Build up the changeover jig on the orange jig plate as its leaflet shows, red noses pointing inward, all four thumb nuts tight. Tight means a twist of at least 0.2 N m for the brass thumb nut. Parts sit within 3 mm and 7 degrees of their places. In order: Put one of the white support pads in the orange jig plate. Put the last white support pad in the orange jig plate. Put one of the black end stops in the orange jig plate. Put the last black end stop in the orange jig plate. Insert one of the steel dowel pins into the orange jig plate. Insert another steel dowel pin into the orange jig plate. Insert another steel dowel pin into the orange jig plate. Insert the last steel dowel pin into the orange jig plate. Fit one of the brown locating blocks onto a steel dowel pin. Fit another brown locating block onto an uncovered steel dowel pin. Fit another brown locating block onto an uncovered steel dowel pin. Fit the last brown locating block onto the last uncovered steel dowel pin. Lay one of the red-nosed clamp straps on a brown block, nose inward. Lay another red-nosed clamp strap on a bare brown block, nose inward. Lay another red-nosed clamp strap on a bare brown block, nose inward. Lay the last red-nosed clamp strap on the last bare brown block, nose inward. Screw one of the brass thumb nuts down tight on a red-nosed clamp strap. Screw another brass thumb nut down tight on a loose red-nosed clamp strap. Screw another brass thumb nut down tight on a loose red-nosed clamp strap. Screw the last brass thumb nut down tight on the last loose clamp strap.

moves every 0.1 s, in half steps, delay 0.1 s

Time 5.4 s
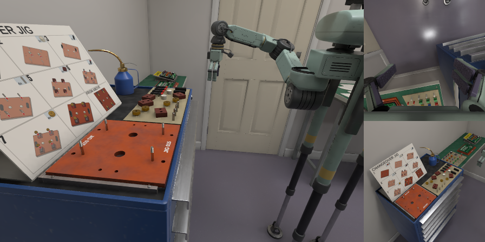C525 R547557509500600500465500406120e634520518

hold
R498498496
R497494489
R496484475
R493476459
R490468443
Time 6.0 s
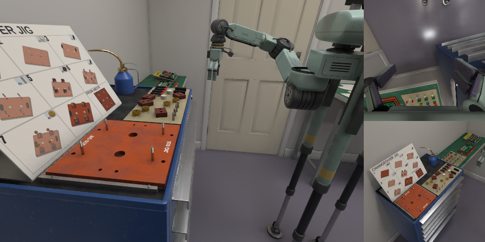C525 R546555505500600500465500406120e633519517

R484462427e463484494
R482458415e450490496
R481458410
R482462409
R482466409
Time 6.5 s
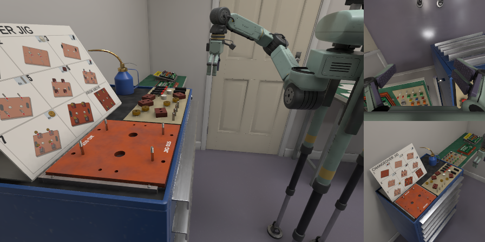C525 R542544482500600501465500406120e621512514

R481470408e444478479
R481474410e438488482
R482478412e435488480
R482482412e429496480
R482484409e429496474
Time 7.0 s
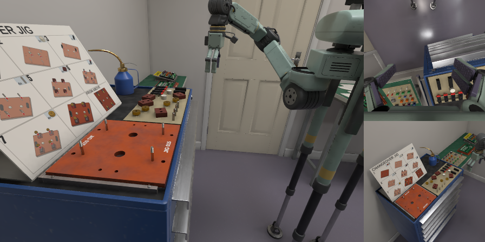C525 R537537460500600501465501406120e608508509

R482490415e428502473
R486494426e438502474
R486496437e453496474
R490498454e468496479
R494498473e475506491
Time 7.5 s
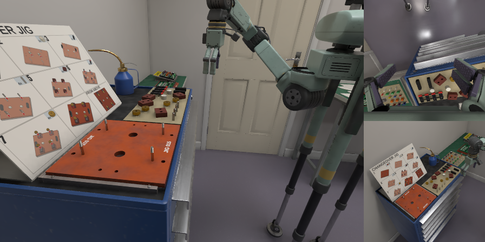C525 R533535440500600501465501406120e591507502

R498500487e483508498
hold
hold
hold
B502502502
B506507506
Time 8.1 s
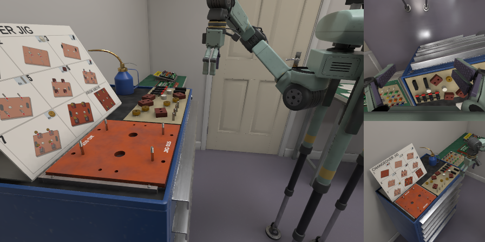C525 R532535438500600500465500406120e587508501

B512515511
B519523517
B524528521
B529534525
B531537528
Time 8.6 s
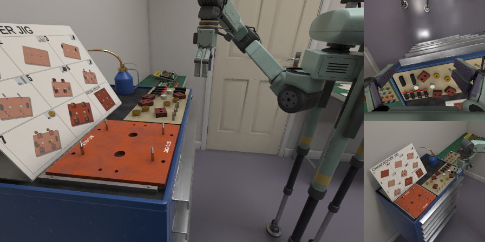C525 R519535422500600500470500405120e568508486

B534541531
B534541531
B533541530
B532539530
B529535527
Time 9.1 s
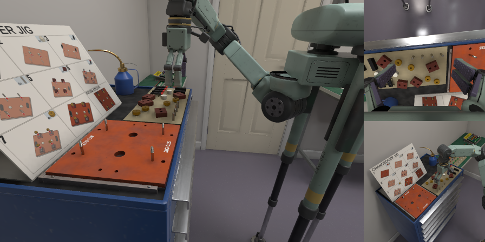C525 R498535393500600500480500402120e542508464

B526531524
B521525519
B515518514
B509511508
hold
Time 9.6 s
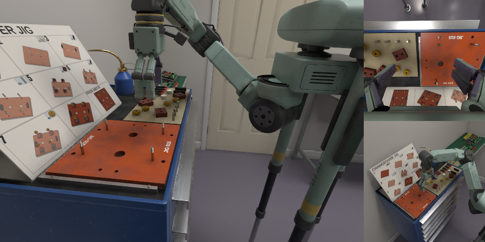C525 R483535368500600500488500401120e521507443

hold
R502498513500500500460 B500500500
R500500524500500500460
R498502547500502500460
R501500571500502500460
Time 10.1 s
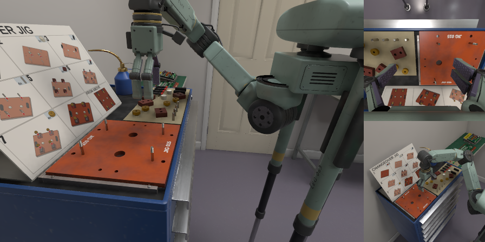C525 R482535370500600500488500401112e522509445

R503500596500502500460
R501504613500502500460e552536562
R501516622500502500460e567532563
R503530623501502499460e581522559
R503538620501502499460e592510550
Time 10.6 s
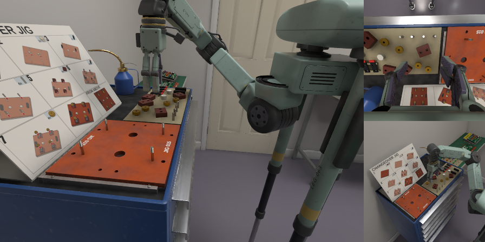C525 R482536395499600499487499401072e533517458

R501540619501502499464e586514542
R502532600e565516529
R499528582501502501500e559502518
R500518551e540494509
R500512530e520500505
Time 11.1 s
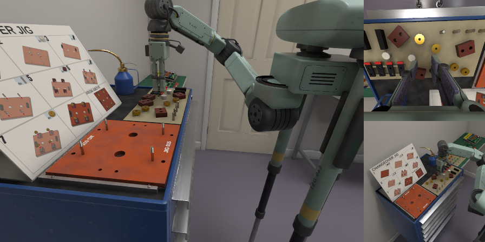C525 R483546425500600499485499401027e556520468

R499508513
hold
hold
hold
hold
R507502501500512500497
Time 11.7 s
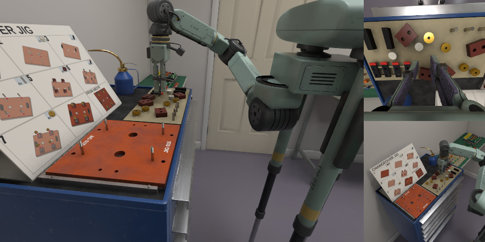C525 R483547427500600500485500401027e557520468

R514502505499524499500
R529500510499530499500
R538500512500530500500
R532500510500530500500
R520500507500526500500
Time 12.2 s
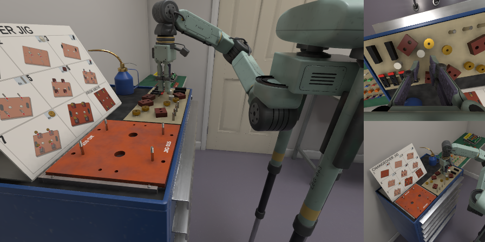C525 R490548429500600500463500407024e565519469

R509500505501516499500
hold
R500500500
hold
hold
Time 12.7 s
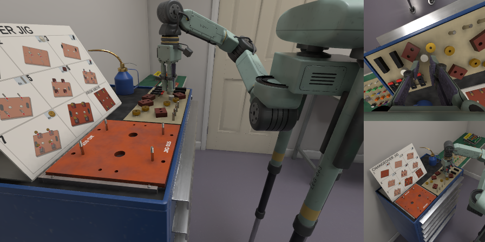C525 R491548430500600500454500411024e567518468

R496500502
R492502503
R490512505
R492522503
R496524502e504506504
R497520500
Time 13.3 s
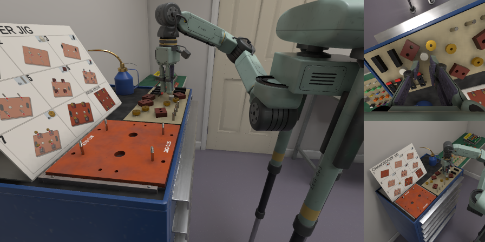C525 R489551431500600500454500411024e566519469

R500516500
R500512500
R500508500
R500504500
R503502500
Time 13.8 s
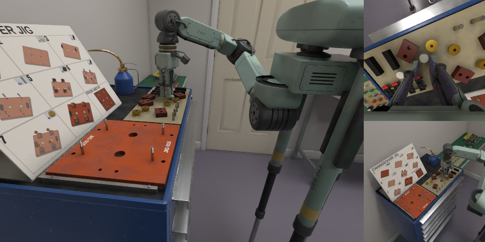C525 R489554431500600500454500411024e566520470

R506500500
R507498498
R508500497
R507500495
R505500497
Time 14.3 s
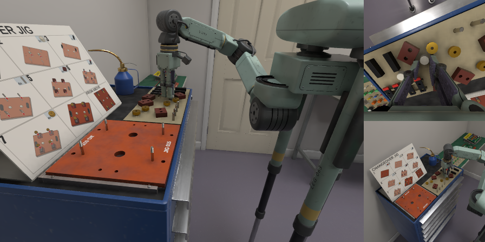C525 R491554430500600500454500411024e567521470

hold
hold
R500500500500500500486
hold
hold
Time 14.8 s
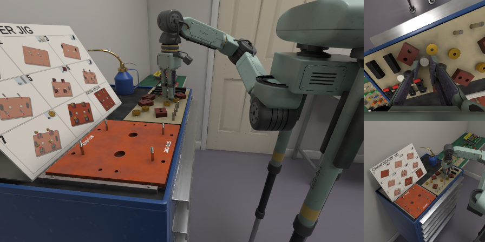C525 R491554430500600500454500411022e568521470

hold
hold
hold
hold
hold
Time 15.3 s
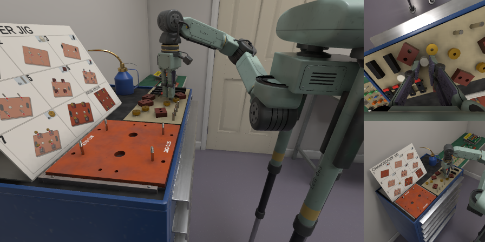C525 R492554430500600500454500411020e568521470

hold
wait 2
R500494500
R500486500
R500472500
R500460497
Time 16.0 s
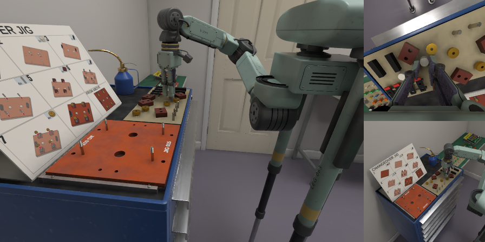C525 R491552430500600500454500411020e568520470

R497456489500498500500e481488494
R493456478500494500500e473488492
R490466457500492500500
R485478433500490500500e450486484
R476490409500490500500e434484478
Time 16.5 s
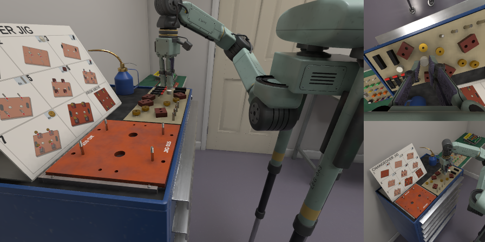C525 R489541421500600500459500409020e559515466

R474498391499488499500e427476467
R474500385500490500500e427470459
R472498384499490501500e422474455
R472500384499490501500e405494453
R471502383497488500500e406498446
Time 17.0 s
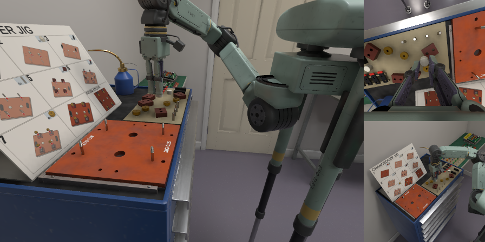C525 R482541391500600501468501405020e537509455

R472502381497488500500e401506436
R472500381499490501500e404506428
R472500381499490501500e416498420
R471504383499488501500e416510414
R472520381499488501500e418520411
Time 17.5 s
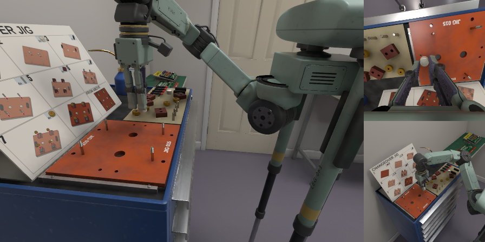C525 R475541362501600500477500403020e517509440

R472538384499490501500
R475540402499490501500
R482532425499490501500
R487522451499492501500
R491516474499494501500
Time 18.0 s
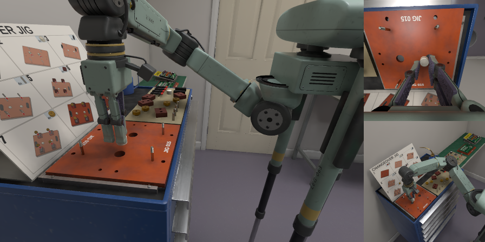C525 R468549336501600501487501401020e500513416

R497510489
R499504499
R500502500
hold
hold
hold
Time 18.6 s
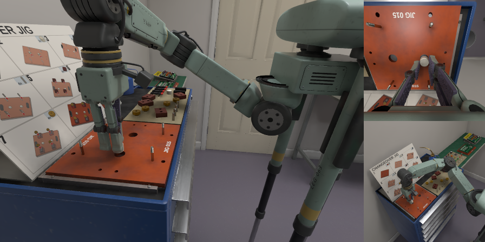C525 R468551334500600500488500401020e499514416

hold
R500504500
R503510500
R503512500
R501510499
R500508500
R500508500
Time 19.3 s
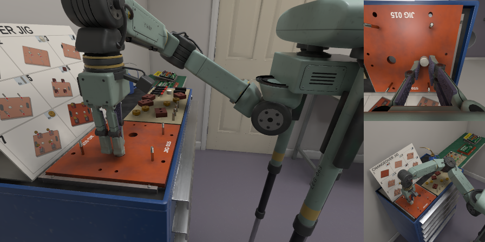C525 R468553334500600500488500401020e498515416

R500510500
R500512500
R500510500
R500506500
hold
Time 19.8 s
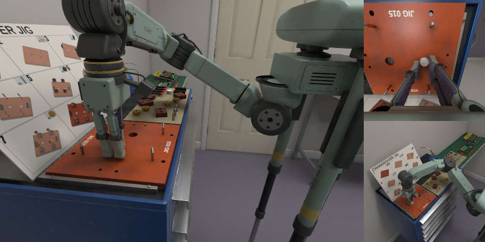C525 R468555334500600500488500401020e498516416

hold
hold
R500500500500500500510
R500500500500500500509
hold
hold
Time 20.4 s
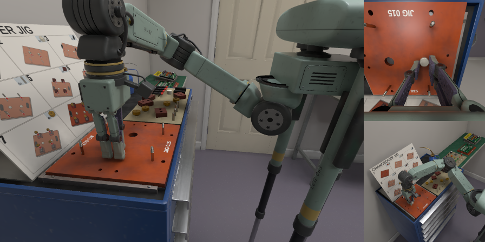C525 R468555334500600500488500401024e498516417

hold
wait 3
R500496500
R500488500
R500474500
R500464500
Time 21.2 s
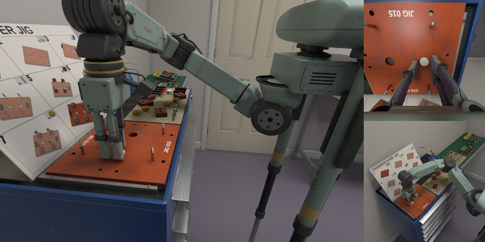C525 R468554334500600500488500401029e498515416

R502460510
R506462524
R510470549
R513480570
R517492598
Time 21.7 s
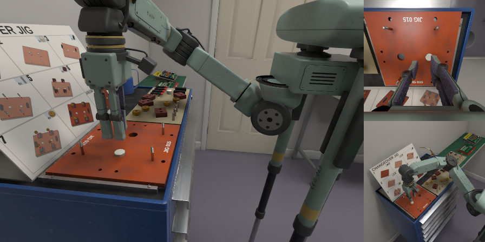C525 R470544341500600500488500401030e503512423

R521498615e548514596
R524500620e557520599
R524500623e559524590
R524502623e563530586
R524500623e578516581
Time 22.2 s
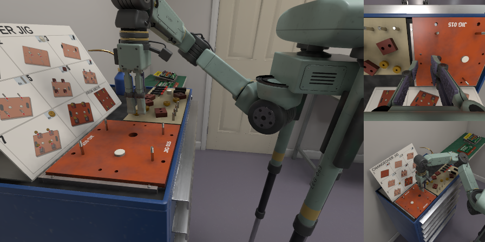C525 R475544369499600500488500401030e515517443

R523500622e591506573
R523500622e599498564
R524502623e602500556
R524500623e603498546
R524500623e596502537
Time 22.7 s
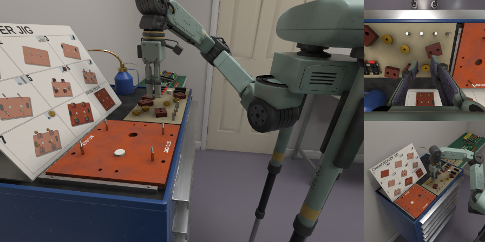C525 R483544406500600500489500401030e545519464

R523500622e594500527
R521500623500500500500e588500519
R522502619e570512517
R520512601e555514514
R514520580e550500504
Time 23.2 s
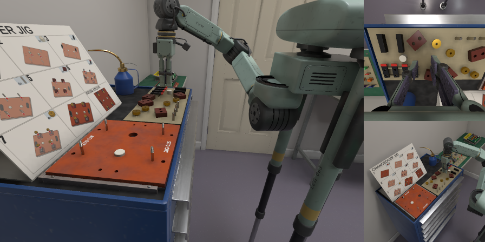C525 R489544438500600499489499401030e566522470

R509518553e535494499
R505514531
R501508511
hold
R500502500
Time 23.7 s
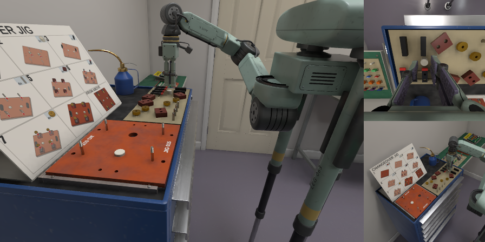C525 R491548448500600499489499401030e571522471

hold
hold
hold
R501510499
R500520497
R500524500
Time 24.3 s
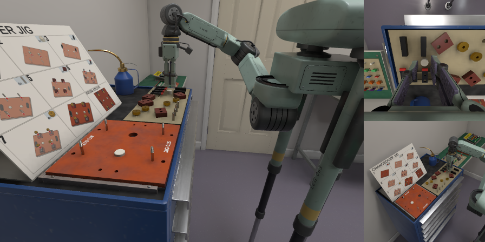C525 R491549448500600500489500401030e572522471

R499522501
R500516500
R500512500
R500508500
hold
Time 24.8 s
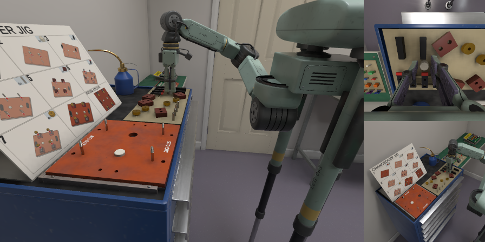C525 R491554448500600500489500401030e572525472

hold
R500500500500500500481
hold
hold
hold
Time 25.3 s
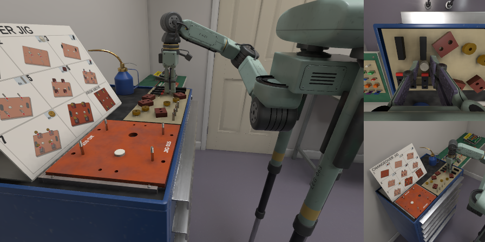C525 R491554448500600500489500401021e572525472

hold
hold
hold
hold
hold
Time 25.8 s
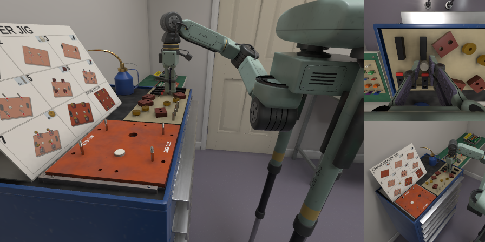C525 R491554448500600500489500401020e572525472

hold
R500494500
R500486500
R500472500
R500460497
R498454487
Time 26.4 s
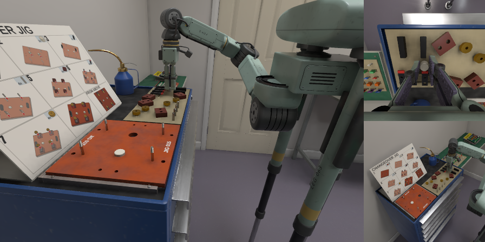C525 R491549448500600499489499401020e571523471

R496456475e485466484
R491466449e472472486
R486478426e460482488
R481490398e443486486
R479496377e432482480
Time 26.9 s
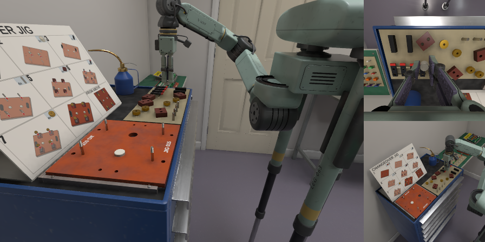C525 R489541435500600500488500401020e566517468

R477500370e429472471
R477500370e431464463
R477500370e422472458
R477500367e407488454
R477500367e399494448
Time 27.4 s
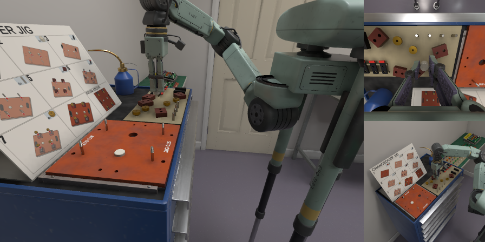C525 R482541400500600501489501401020e547510460

R475504368e394500438
R475520368e390518434
R476538371e397522429
R480540391
R485534412e440514444
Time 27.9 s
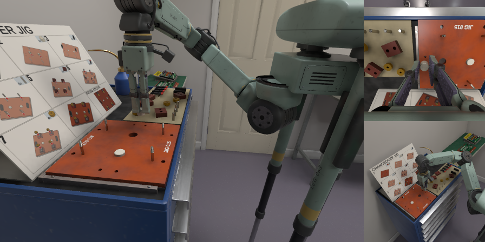C525 R476546366501600501489501401020e519511443

R490524443499500501500e453524463
R491516468e468524479
R495510488
hold
R499502501
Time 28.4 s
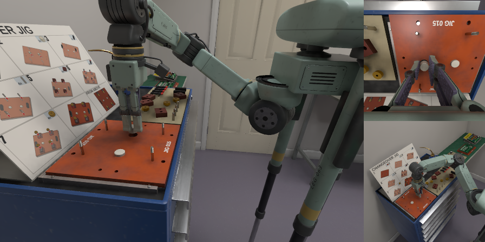C525 R474551355500600500489500401020e508515434

hold
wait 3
R500506500
R500510500
R500512500
R500510500
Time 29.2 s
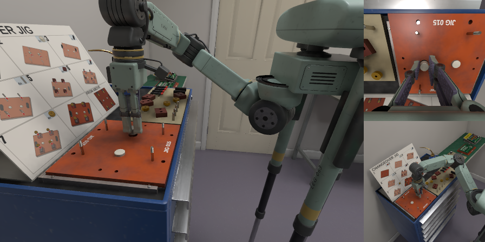C525 R474552355500600500489500401020e508516435

R500508500
R500508500
R500508500
R499506501
R499506501
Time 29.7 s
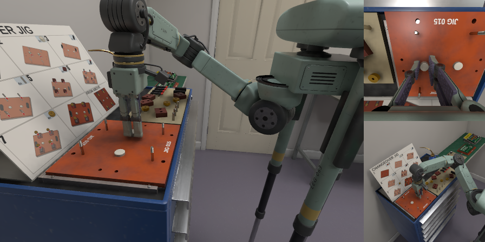C525 R474555355500600500489500401020e508517435

R500506500
hold
R500502500
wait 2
R500502500500500500510
R500502500500500500509
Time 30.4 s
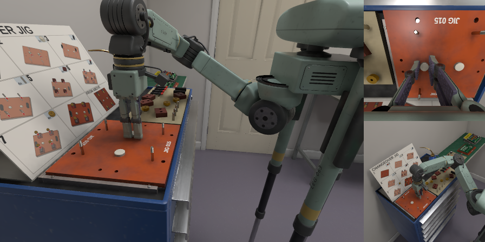C525 R474555355500600500489500401020e508518435

hold
hold
hold
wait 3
R500494500
R500486500
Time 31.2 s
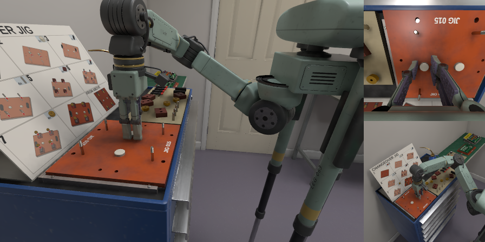C525 R474556355500600500489500401030e508518435

R500474500
R501464501500500500493
R503460511
R507462525
R511470550
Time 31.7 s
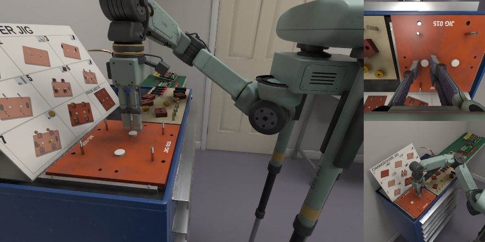C525 R474549356500600500489500401023e509515435

R518482573
R524492599
R531498619
R533500628e586522584
R533500628e605504575
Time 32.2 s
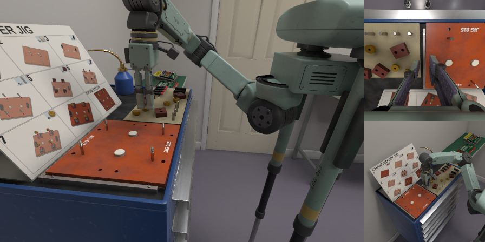C525 R481544381499600499489499401023e526520455

R533500628e620492564
R535500633e621498554
R533500628e616498542
R533500626e614494529
R534500627e605500521
